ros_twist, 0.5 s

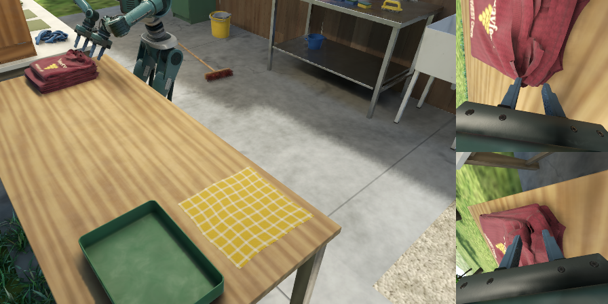R 406 -155 113, 60 0 -80, -80 0 -60, 39. L 395 43 115, 59 0 -81, -81 0 -59, 39. Base. Camera 1056 1982 926, -51 -59 -62, -76 65 0

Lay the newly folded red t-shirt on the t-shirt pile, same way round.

right_twist: {linear: {x: 0.004, y: 0.000, z: 0.039}, angular: {x: -0.01, y: 0.38, z: 0.00}}
right_gripper: {position: 0.036}
left_twist: {linear: {x: 0.005, y: -0.003, z: 0.033}, angular: {x: 0.00, y: 0.39, z: 0.00}}
left_gripper: {position: 0.036}
cmd_vel: {linear: {x: 0.000, y: 0.000}, angular: {z: 0.000}}
